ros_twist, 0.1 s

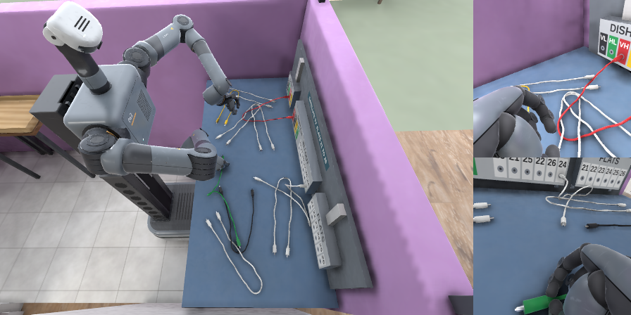R 398 16 1, 23 35 -91, 76 -64 -6, 0, tips 14 37 107, 24 52 110, 6 45 63, -14 43 56. L 481 263 137, 39 -13 -91, -12 -99 9, 6, tips 18 -31 107, 25 -62 109, 6 -44 75, -13 -40 67. Base. Camera 504 -570 984, -3 53 -85, 100 -1 -4

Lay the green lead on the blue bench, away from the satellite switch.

right_twist: {linear: {x: 0.002, y: 0.001, z: 0.011}, angular: {x: 0.00, y: 0.00, z: 0.00}}
right_gripper: {position: 0.000}
right_thumb: {thumb_x: -0.008, thumb_y: -0.045, thumb_z: 0.013}
right_index: {index_x: 0.000, index_y: 0.062, index_z: 0.021}
right_middle: {middle_x: 0.000, middle_y: -0.010, middle_z: 0.031}
right_ring: {ring_x: -0.001, ring_y: -0.010, ring_z: 0.023}
left_twist: {linear: {x: 0.000, y: 0.000, z: 0.000}, angular: {x: 0.00, y: 0.00, z: 0.00}}
left_gripper: {position: 0.006}
left_thumb: {thumb_x: 0.000, thumb_y: 0.000, thumb_z: 0.000}
left_index: {index_x: 0.000, index_y: 0.000, index_z: 0.000}
left_middle: {middle_x: 0.000, middle_y: 0.000, middle_z: 0.000}
left_ring: {ring_x: 0.000, ring_y: 0.000, ring_z: 0.000}
cmd_vel: {linear: {x: 0.000, y: 0.000}, angular: {z: 0.00}}
